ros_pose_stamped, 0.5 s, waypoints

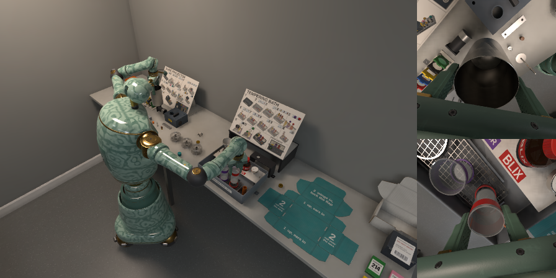R 478 -465 939, 0 0 -100, 97 -24 0, 48. L 359 401 1070, 0 1 -100, -63 -77 0, 86. Base. Camera -144 -1205 2008, 39 65 -65, 86 -51 0
right_pose: {position: {x: 0.4776, y: -0.4652, z: 0.9387}, orientation: {x: 0.788, y: 0.616, z: 0.001, w: 0.002}}
right_gripper: {position: 0.0483}
left_pose: {position: {x: 0.3589, y: 0.4007, z: 1.0702}, orientation: {x: -0.942, y: 0.335, z: 0.003, w: 0.002}}
left_gripper: {position: 0.0861}
base: {forward: 0.0000, left: 0.0000, turn_left: 0.000}

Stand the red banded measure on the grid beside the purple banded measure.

right_pose: {position: {x: 0.4748, y: -0.4669, z: 0.9123}, orientation: {x: 0.788, y: 0.616, z: -0.006, w: 0.009}}
right_gripper: {position: 0.0443}
left_pose: {position: {x: 0.3590, y: 0.4007, z: 1.0708}, orientation: {x: -0.942, y: 0.335, z: 0.003, w: 0.002}}
left_gripper: {position: 0.0791}
base: {forward: 0.0001, left: -0.0001, turn_left: 0.000}
